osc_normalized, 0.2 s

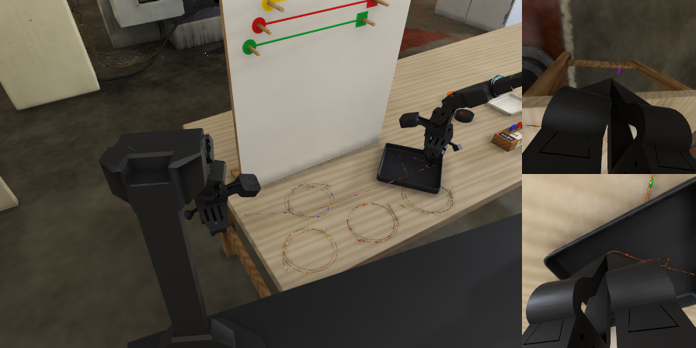R 442 -263 786, -2 3 -100, -61 79 3, 0. L 412 396 829, 25 2 -97, 97 2 25, 0. Camera -156 424 1476, 71 -20 -67, -31 -95 -5

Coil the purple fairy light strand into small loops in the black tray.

[-0.001, -0.001, -0.007, 0.000, 0.000, 0.000, 1.00, 0.003, -0.001, -0.002, 0.000, 0.000, 0.000, 1.00]
